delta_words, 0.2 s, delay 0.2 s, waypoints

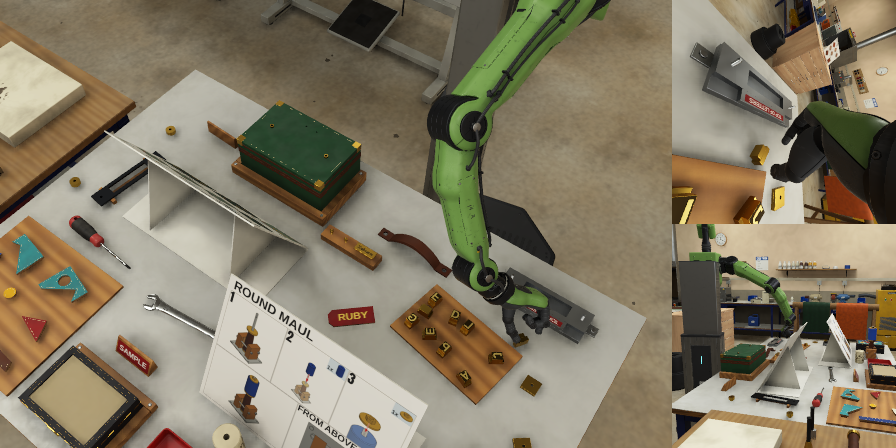R 381 1279 640, 19 86 -48, 93 -1 36, 22, tips 15 21 124, 15 72 125, 7 43 74, -10 40 66. Base. Camera 2150, -1 81 58, 100 1 0

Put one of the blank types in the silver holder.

R left 5 down 11 away 9 tipaway 0 close 2t500503499i500498500m500500500r500500499 B500500499
